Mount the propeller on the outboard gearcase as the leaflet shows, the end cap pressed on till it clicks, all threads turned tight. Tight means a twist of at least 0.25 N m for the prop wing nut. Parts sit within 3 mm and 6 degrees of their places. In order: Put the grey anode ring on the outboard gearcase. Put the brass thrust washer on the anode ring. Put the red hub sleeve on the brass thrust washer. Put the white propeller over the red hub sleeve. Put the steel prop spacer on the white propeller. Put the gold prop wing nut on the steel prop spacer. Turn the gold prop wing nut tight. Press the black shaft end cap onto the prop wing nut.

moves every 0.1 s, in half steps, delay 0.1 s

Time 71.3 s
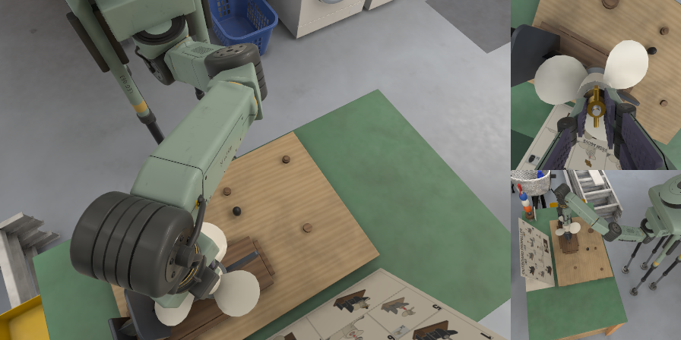C565 R477620261500600500564500577020e490600340

hold
R501500502500500500500
R501502502500500500532
hold
hold
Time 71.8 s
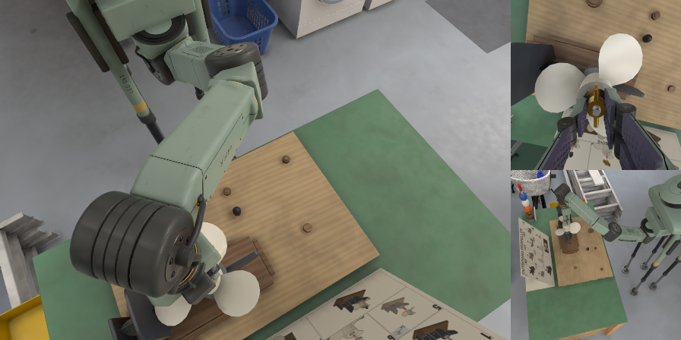C565 R477620261500600500573500568021e491600340

hold
hold
hold
hold
hold
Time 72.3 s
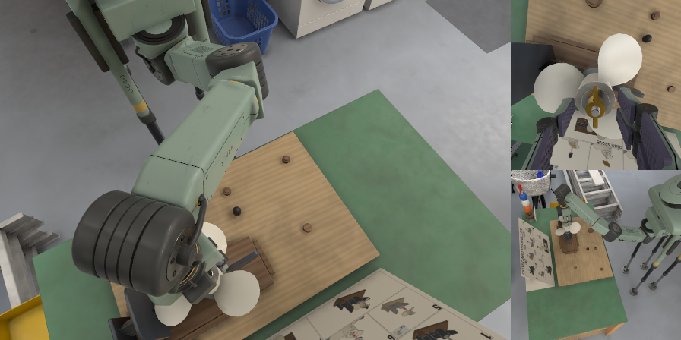C565 R477620261500600500573500569052e491600340

R498498501
R494498514498494501500
R490498532496486502500
R495500552494480501500
R506502560492476502500
R523502553491474505500
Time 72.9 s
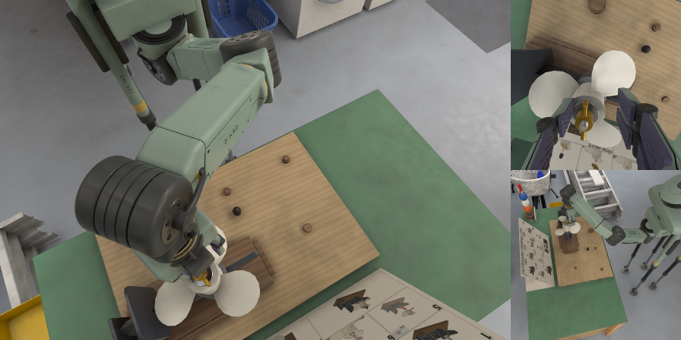C565 R476620270500600495563504577052e500599350

R540502538492472506500
R549502513496472505500
R550502488499472503500
R534502462501472502500
R514502450501472502500
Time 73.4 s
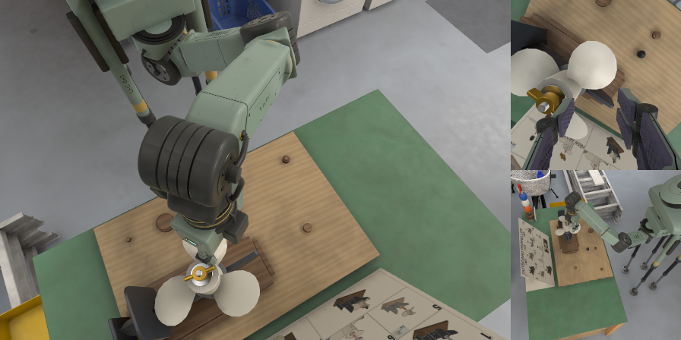C565 R485621273498600491545509589052e505600358

R483502446501472502500
R463500454501472502500
R444500470498472501500
R436502495498474501500
R437502522499474503500
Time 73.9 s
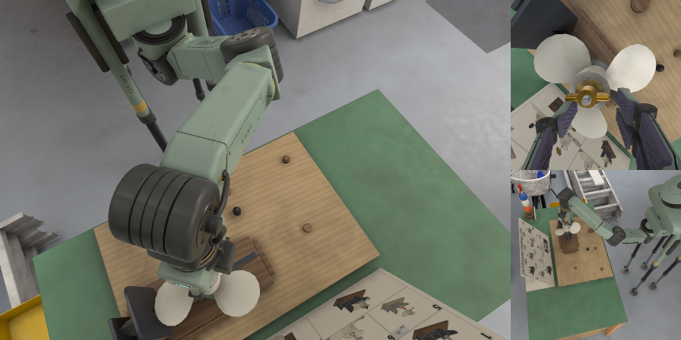C565 R479621262499600492522509597051e497599348

R449500540501474502500e517500520
R474498554501472502500e531504534
R500500556500472504500
R526500550500472504500
R542500532502474504500
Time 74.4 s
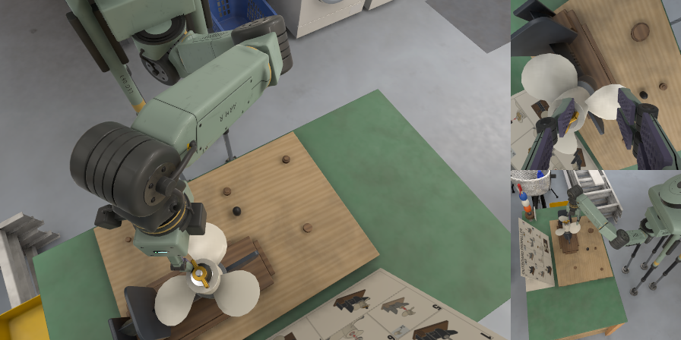C565 R472621274499600490495509599052e504598357

R548500502502474504500
R548500480502472504500
R532500457501472502500
R511500443501472502500
R483502441500472500500
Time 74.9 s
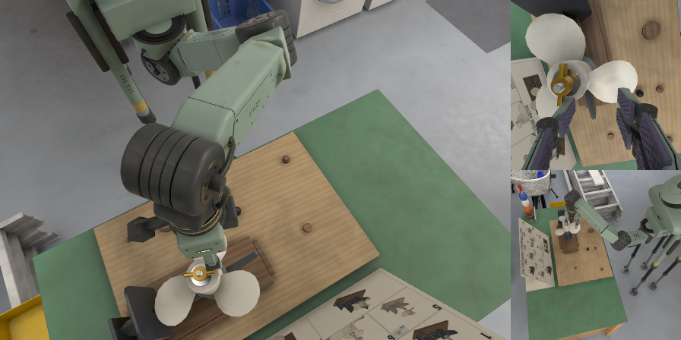C565 R481621269498600492471507595051e501598354

R463502450500472500500
R443500469498472501500
R435500491499474503500e481500481
R439500518499474503500e502504499
R454500537499474503500e516504514
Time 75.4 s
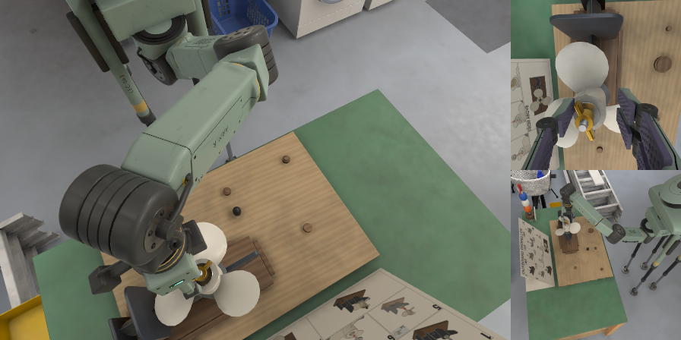C565 R468621263499600492449507586052e495598346

R478500550499474503500e528498533
R501498554502474504500e534504534
R527498543502472504500e535514529
R546500523502472504500e528514519
R552502496502472504500
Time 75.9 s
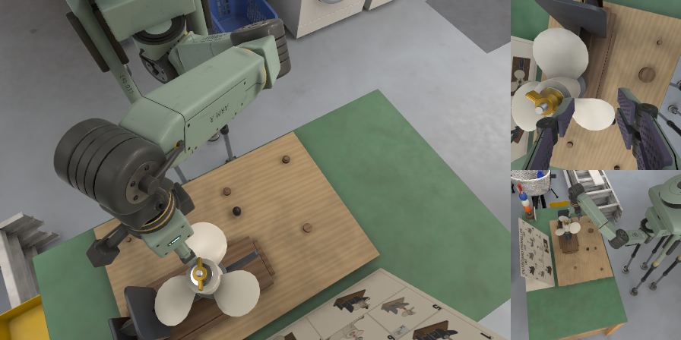C565 R468621273499600491431506573052e501599353

R548500471501472502500
R531500450501472502500
R513500439501472502500
R484500439501472502500
R463500445498474501500
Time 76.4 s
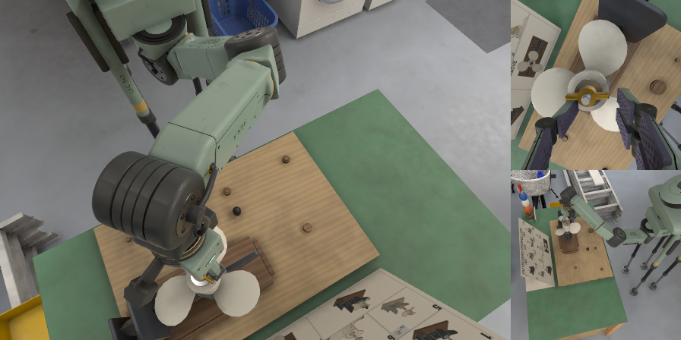C565 R476621264498600492416502554050e499600349

R444498466498474501500
R438500489498474501500
R444500518498472501500
R458498536499474503500
R483498549499472503500
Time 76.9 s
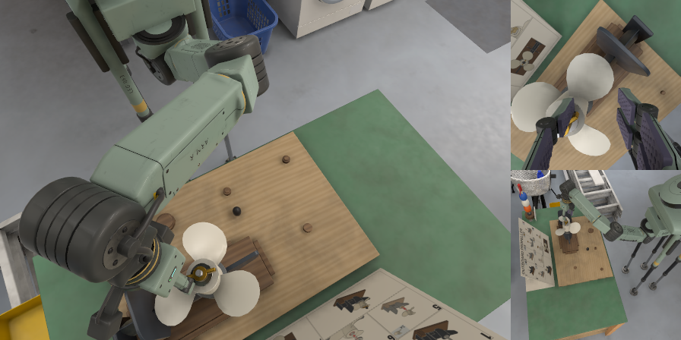C565 R463621261499600491405502530052e492597344

R510498549502472504500e536502535
R535498538504472503500e534516523
R551498516505474502500e522516511
R558500490507472501500
R551500469507472501500
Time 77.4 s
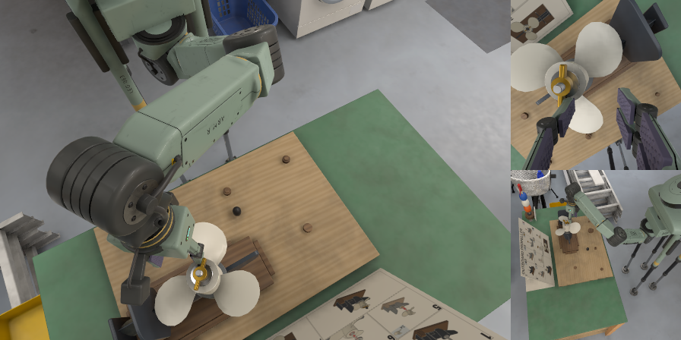C565 R470621268499600493400500506051e498599349

R534502449507472501500
R516502435504474500500
R494502445504478498500
R482502462501482497500
R492502493503490496500
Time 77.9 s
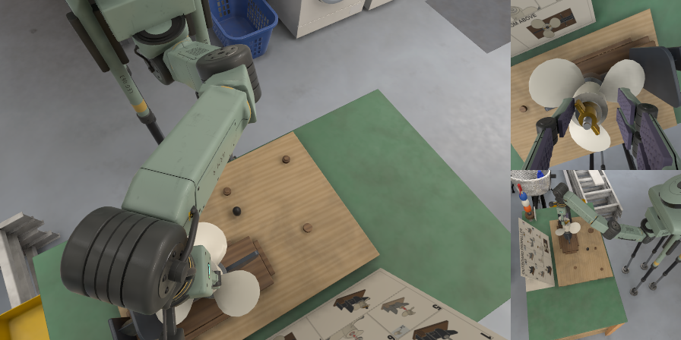C565 R474621255499600499401499484052e486600337

R507500517504496498500
R518502531
R520502530
R512500519
R504500507
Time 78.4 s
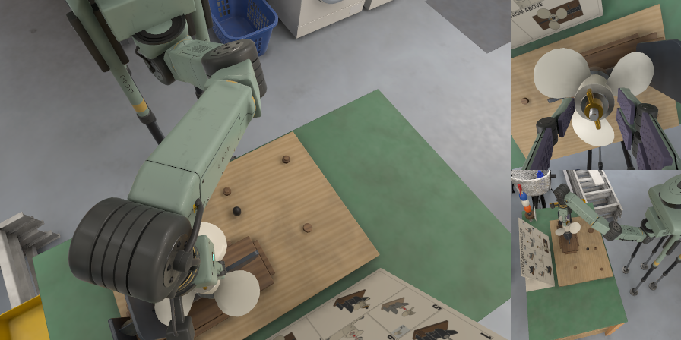C565 R477621260500600500402500483052e490599340

hold
hold
R500500500500500500460
R500500500500500500460
R500500500500500500460
R500500500500500500460
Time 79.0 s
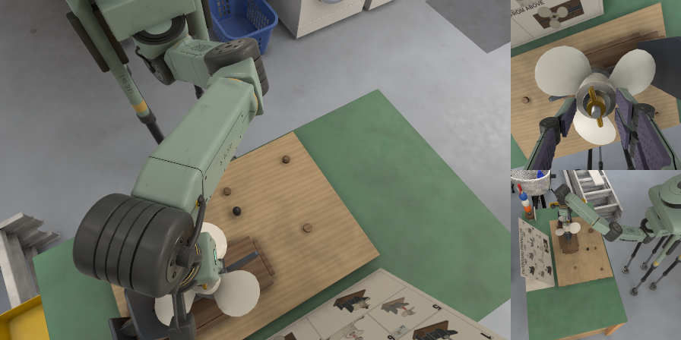C565 R477621261500600500402500483044e491599341

R500500500500500500460
hold
hold
hold
hold
